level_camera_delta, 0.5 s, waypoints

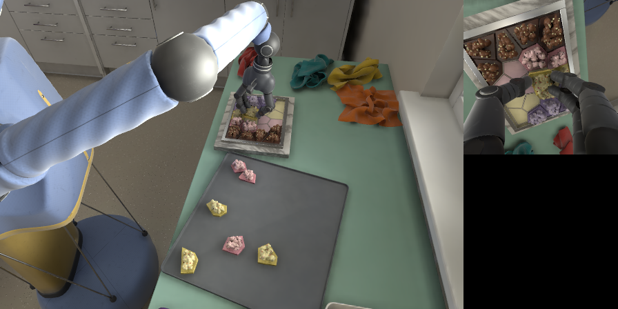R 51 756 932, -14 99 6, -84 -16 52, 32, tips 0 -28 176, 15 28 178, -15 26 178. Base. Camera 835, -2 73 69, 100 3 0

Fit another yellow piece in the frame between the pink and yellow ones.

R503503502501498500485t500509497i500492498m500493498 B500500500
